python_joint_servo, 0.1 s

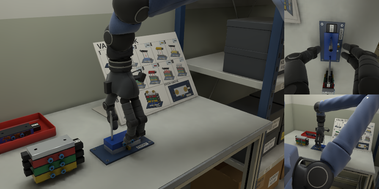R joints 140 31 -123 120 -66 33 3, 633 -142 62, 0 -1 -100, -99 17 -1, 63, tips 0 -44 176, 15 42 178, -15 42 177. Torso joints 413. Base. Camera 152 331 427, 61 -71 -36, -76 -65 0
arm.servo_j([2.439, 0.549, -2.147, 2.099, -1.158, 0.576, 0.058])
arm.gripper.move(0.063)
arm.move_thumb(0.000, -0.044, 0.176)
arm.move_index(0.015, 0.042, 0.178)
arm.move_middle(-0.015, 0.042, 0.177)
torso.move(0.413)
base.move(0.000, 0.000, 0.000)

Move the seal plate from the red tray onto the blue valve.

arm.servo_j([2.493, 0.542, -2.138, 2.055, -1.181, 0.655, 0.022])
arm.gripper.move(0.064)
arm.move_index(0.015, 0.043, 0.178)
arm.move_middle(-0.015, 0.043, 0.178)
torso.move(0.414)
